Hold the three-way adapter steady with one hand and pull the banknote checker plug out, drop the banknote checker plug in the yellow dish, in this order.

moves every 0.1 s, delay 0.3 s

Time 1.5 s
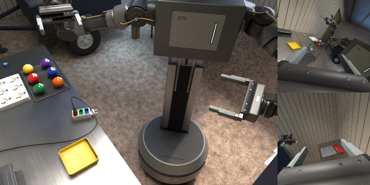C544 R436587420539507408408494461110e407636514 L559621382412507547543468585110e660641395

hold
R500501500 L500501500
R500505500e500505500 L500505500e500505500
R500510500e500511500 L500511500e500511500
R500516500e500516500 L500516500e500517500
R500520500e500520500 L500520500e500520500
R500525500e501525500 L500525500e500523501
R500525500e501526500 L500526500e501523501
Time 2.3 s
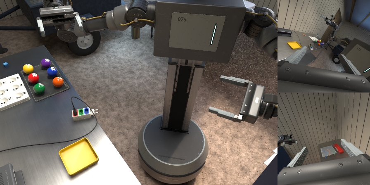C544 R436590420539507408408494461110e408640514 L559624383412507547543468585110e660645395

R500524500e501525500 L500524500e501523501
R501523500e500523500 L501522500e500522500
R501522500e500521500 L500521500e500522500
R500522500e500522500 L500522500e500522500
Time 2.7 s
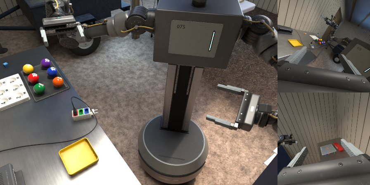C544 R436601420539507408408494461110e408651514 L559634382412507547542468585110e660654395

R500522500e500522500 L500523500e500522500
R500521500e500521500 L500521500e500522500
R500521500e500521500 L500521500e500522500
R500521501e500522500 L500522500e500522500
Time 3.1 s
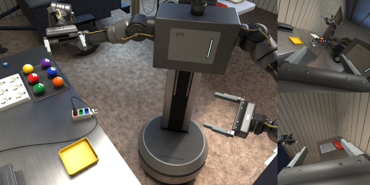C544 R436610420539507408408494461110e408660514 L559643382412507547543468585110e660663395

R500521501e500521500 L500521500e500522500
R500521500e500521500 L500521500e500522500
R500521500e500521500 L500521500e500522500
R500522500e500522500 L501523500e500522500
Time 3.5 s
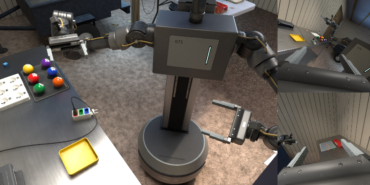C544 R436619420539507408408494461110e408669514 L559653382412507547543468585110e660673395

R500522500e500522500 L501522500e500522500
R500521500e500521500 L500521500e500521500
R501520500e500520500 L500520501e500521500
R501521500e500521500 L500521501e500521500
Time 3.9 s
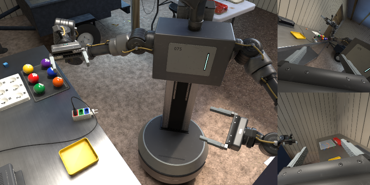C544 R436628420539507408408494461110e408678514 L559662382412507547543468585110e660682395

R500521500e500521500 L500521500e500521500
R500519500e499519500 L500519500e500520499
R500514500e498514500 L500514500e499518498
R500508500e498508500 L500508500e499511499
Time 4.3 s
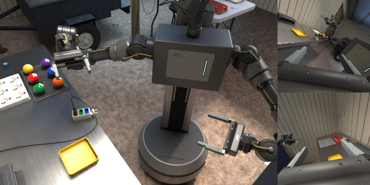C544 R436636420539507408408494461110e408685514 L559669383412507547543468585110e660688395

hold
hold
hold
hold
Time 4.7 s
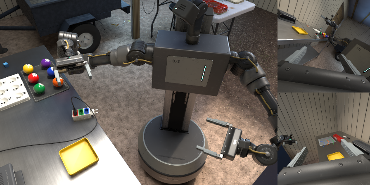C544 R436642420539507408408494461110e407691514 L559675382412507547543468585110e660696395

hold
R497504500501496502463
R494509500502491504500
R490514500503487505500
R488517500504485506500 L500500500
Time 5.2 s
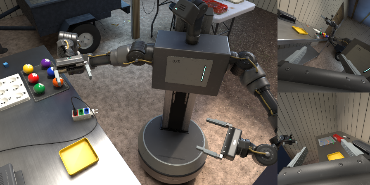C544 R436642420539507408408494460110e407691514 L559676382412507547543468585110e660696395

R487517500505484506500
R487517500505483507500
R486518500504483507500
R486518500504484507500
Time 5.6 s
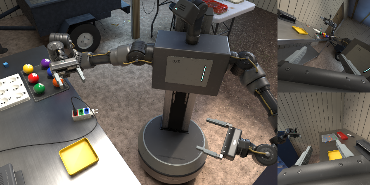C544 R431648420555515418418489443073e406685515 L559676382412507547542468585110e660696395

R485518500505484507500
R486518501505483507500
R488518502504483507500
R490518503504483507500
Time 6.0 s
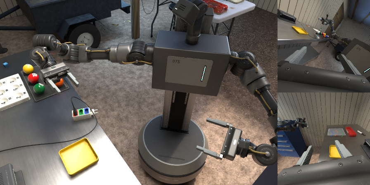C544 R425656420571525435436486425073e403668513 L559675382412507547542468585110e660696395

R491516503504485507500e511431462
R492514501504487506500e518431463
R491514503503486507500e522439464
R490516507504484507500e523451461
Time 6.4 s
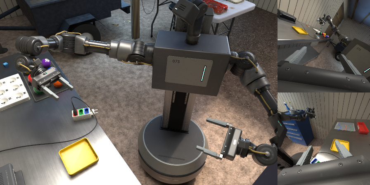C544 R420663421582536455457486411073e405642501 L559675382412507547542468585110e660696395

R488518508505484507500e521468460
R488519506505484507500e516483461
R488521505504483507500e513493464
R489522505504483507500e510499467
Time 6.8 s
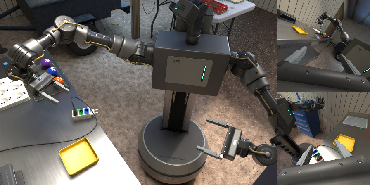C544 R416669422586546475479488403073e414621485 L559675382412507547542468585110e660696395

R490525506505483507500e508505469
R492529505504483507500e506509473
R493536503504485506500e502515477
R493542499503488505500e497523481
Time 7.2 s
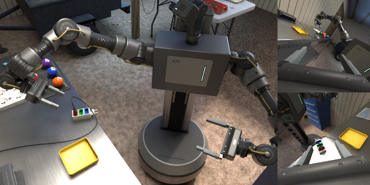C544 R411678425584555499504493400073e418620470 L559675382412507547543468585110e660695395

R496540497502492504500e495523487
R502532498e494516498
R505518499
R504508500
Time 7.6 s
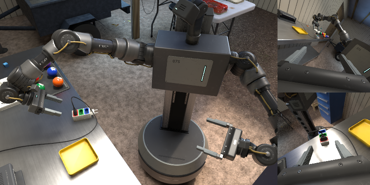C544 R408693425577561519524500403073e418629462 L559676382412507547542468585110e660696395

hold
hold
hold
R503507502500500500481
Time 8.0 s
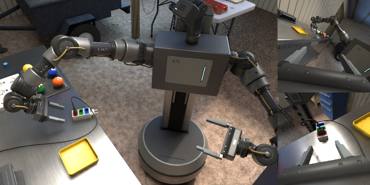C544 R410700425576561520526500403073e417631462 L559675382412507547543468585110e660696395

R507514503500499500500
R512515505500499498500e496504506
R517510505501499496500e494504510
R521505507501500494500e495501510
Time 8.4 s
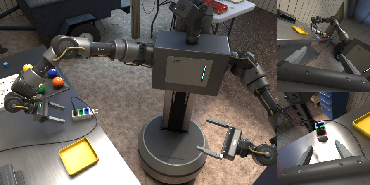C544 R410701425576562520525500403072e417631462 L559676382412507547543468585110e660696395

R523501507501500494500e497498508
R521500506502500494500e498498507
R517500504502500495500
R509500502
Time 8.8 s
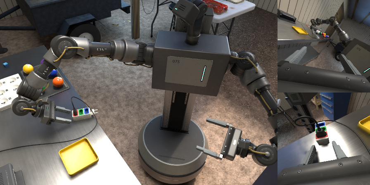C544 R417706427579557522527500404054e415632465 L559675382412507547543468585110e660696395

R503500501
hold
R500500500500500500460
R500500500500500500460
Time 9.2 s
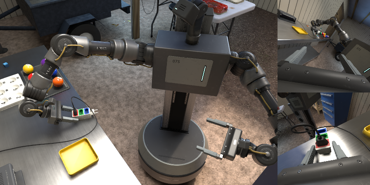C544 R424706429583551523527500404054e414631467 L559676382412507547543468585110e660696395

R500500500500500500460
R500500500500500500460
R500499501500500500490
R500499501500500500490
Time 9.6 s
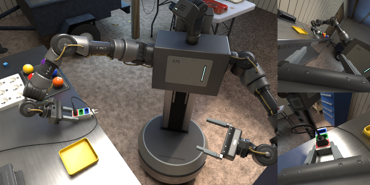C544 R424706429583551523527500404041e414631467 L559676382412507547543468585110e660696395

R500500500500500500490
hold
hold
hold
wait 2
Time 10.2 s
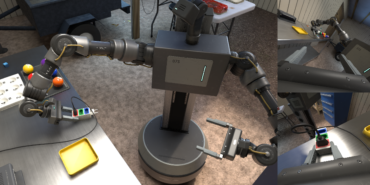C544 R424706429583551523527500404041e414631467 L559676382412507547543468585110e660696395

R500485500 L493497501499498499460
R501470499500501500500 L484494503498496497460
R505456496500505500500 L477490505496494496460
R511451492500510500500 L473488506496493496460
R516456487500514500500 L469487506495492495460
R519467483500517499500 L467487505495492494467
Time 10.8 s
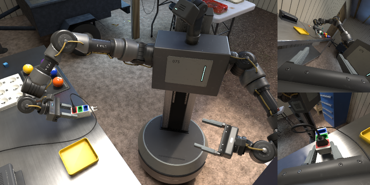C544 R424698428583552522525500403041e415628469 L554674383411510543538469587087e659695394

R520479481500520499500 L465487505495491494500
R519486481500520499500 L465487506495491495500
R519490481499520500500 L466486506494491495500
R519493481499520500500 L467486505495491494500
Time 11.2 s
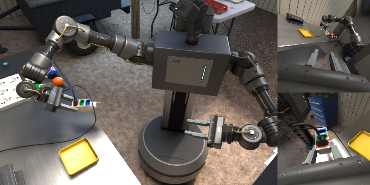C544 R431682422585552504504500400041e414621482 L541669385408520532526473592033e651691390

R519496481500521500500e489523529 L467487505495491494500
R518498481500521500500e490525526 L467487506495491494500
R517499481499520500500e492522522 L466486506495491494500
R518499481499520500500 L466486506494491494500
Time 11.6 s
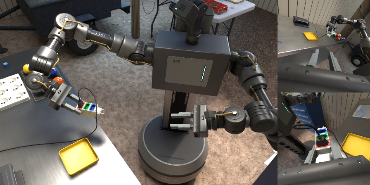C544 R440678413582552476472500404041e409628499 L525663388406530517511479597033e637680384

R518499481499520500500 L467486505494491494500
R517500482500520500500 L468487505495491494500
R517500482500521500500 L467487505495492494500
R517499482499521500500 L466487505495492495500
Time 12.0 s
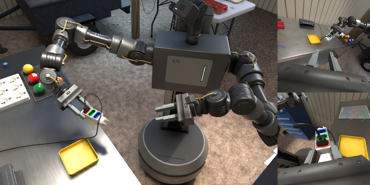C544 R447678406572552454446500416041e407636507 L511657390408539502497486599033e622667382

R517499482499520500500 L465491504495492495500
R517499482499520500500 L465495503495492495500
R517500482500520500500 L465502501496493496500
R517500483500520500500 L467508499497494497500
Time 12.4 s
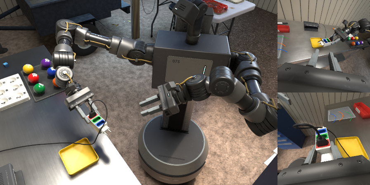C544 R454677398555552435424500435041e406637508 L497652392412546489485494599033e607652385

R516500483500520500500 L471513497498496498500
R515499484499519500500 L477515496
R513499487499515500500 L484514496
R511500491499511500500 L489512497
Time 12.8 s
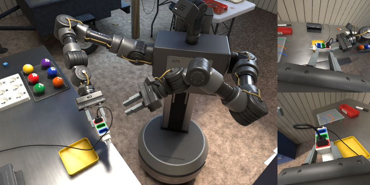C544 R460677391534552422408500460041e410626500 L482655392416550480476500597033e593647389

R507500495500506500500 L494507499
hold
hold
hold
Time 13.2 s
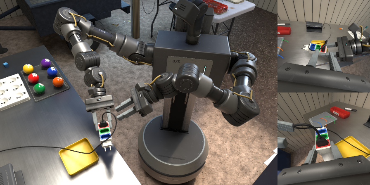C544 R465677387521551417403500475041e415617492 L477659391416550479476500597033e589649390

hold
L505505501500500500495
L507511501
L500513499501499501500
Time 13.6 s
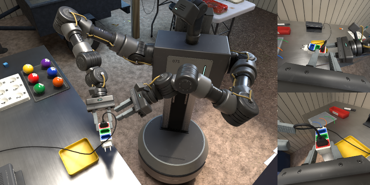C544 R465677387521552417403500476041e416615491 L477660391416550479476500597033e589650390

L490511497e490513502
L481509496500500500500e486507505
L477508495e482505507
L477506495e483500507
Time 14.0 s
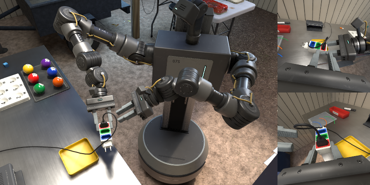C544 R465677387520552417403500476041e416615491 L477664391416549479475499597028e589654390

L479507495e484501507
L483504495e487499506
L487504497e489503506
L492501498e493500503
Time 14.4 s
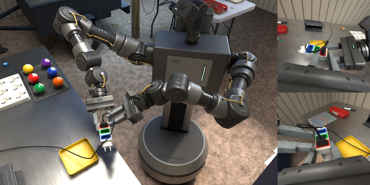C544 R465677387520552417403500476041e416615491 L467667388416550479476499597028e582655393

L495501500e496499502
Le498501501
L500501500
hold
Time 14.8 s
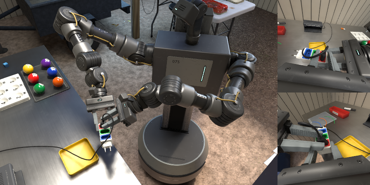C544 R465677387521552417403500476041e416615491 L463668387416550479476499597028e579655394

L501500500500500500472
L501500500
hold
hold
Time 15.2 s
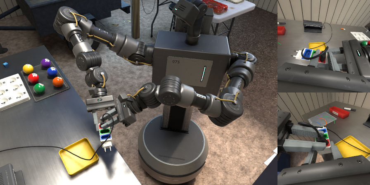C544 R465677387521552417403500476041e416615491 L463669387416549479476499597028e579656395

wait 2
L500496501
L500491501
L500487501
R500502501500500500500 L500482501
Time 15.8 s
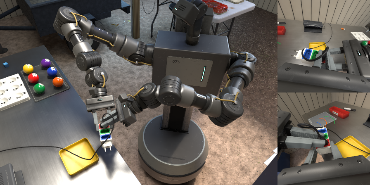C544 R465677387521552417403500476041e416615491 L463669387416550479476499597013e579656395

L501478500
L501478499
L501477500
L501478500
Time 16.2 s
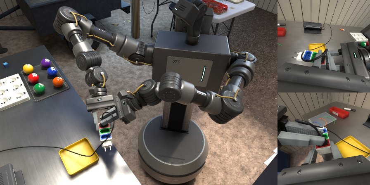C544 R465677387521551417403500476041e416616491 L463663387416550479476499597014e578651396

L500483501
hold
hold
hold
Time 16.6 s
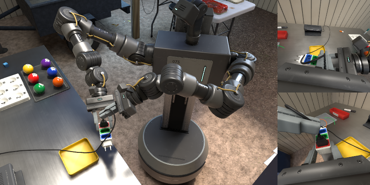C544 R465676386521550416403500476041e416616492 L463656387416550479476499597003e577646397

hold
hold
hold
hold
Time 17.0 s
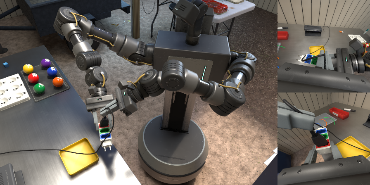C544 R465676386521551416403501476041e416616492 L464654388416551479476499597003e578644397

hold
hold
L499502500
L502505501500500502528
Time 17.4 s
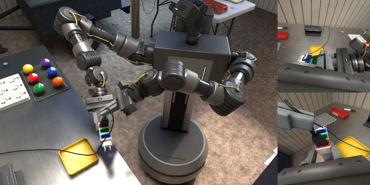C544 R465676387521551416403501476041e416616492 L464654388416551479476499597003e578644397

L502505500
hold
R500500500
hold
L501500500
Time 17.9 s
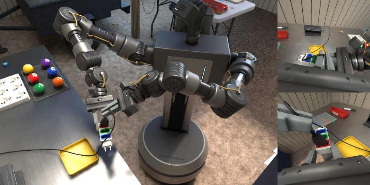C544 R465677387521551417403500476041e416616491 L465655388416550479476499597022e579646396

hold
hold
L500507500499500503500
L499514500498500506500
L498519499497500509500
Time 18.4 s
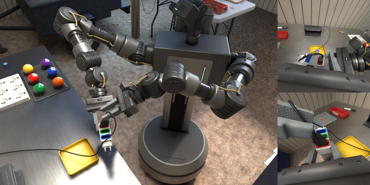C544 R465677387521551417403500476041e416616491 L465656388415549479476499597031e579646396

L498520499497500510500
L498518499497500509500
L499513500498500506500
L500506501499500503500
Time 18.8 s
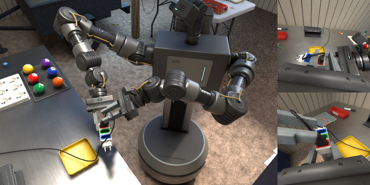C544 R465677387521551417403500476041e416616491 L464662388411541478476500597031e583658392

L500502501
L500500501
L500500500500500500469
hold
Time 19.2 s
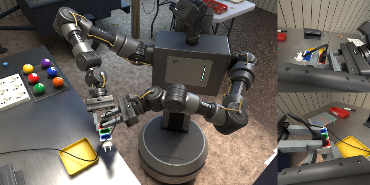C544 R465677387521551417403500476041e416616491 L464666387409534477475500597031e585665391

hold
hold
hold
hold
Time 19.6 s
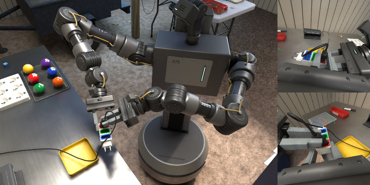C544 R465677387521551417403500476041e416616491 L464666388409534477476500597014e585665391

L500499500500500499500
L499498500501500495500
L498497500502500492500
L497496500502500492500
L497495499501500494500
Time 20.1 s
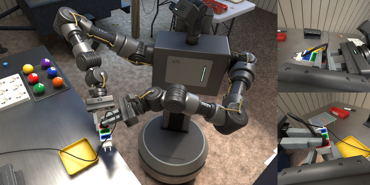C544 R465677386521551417403500476041e416616491 L464666387410536477476500597013e584663391

L498493499501500496500
L499491499501499498500
L499490500501499499500
L498489500500500499500
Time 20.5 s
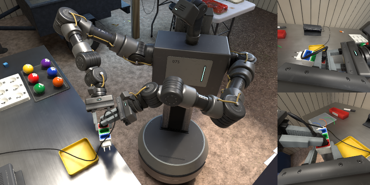C544 R464677386521550416403501476041e416616492 L463666387414546479476500597013e580655394

L498488500500500500500
R501501500500500500500 L500501500
hold
hold
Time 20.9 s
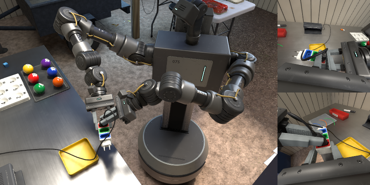C544 R464675386521549416403501476041e416616492 L463664387416550479476501597013e579652395

R501499500
hold
hold
L498499500500500500500
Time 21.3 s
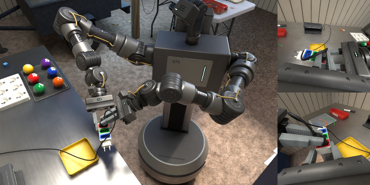C544 R464676386521550416403500476041e416616492 L463665387415549479476500597013e579653395

L496498499501500498500
L495497499501500497500
L495496499501499497500
L495495499501499497500
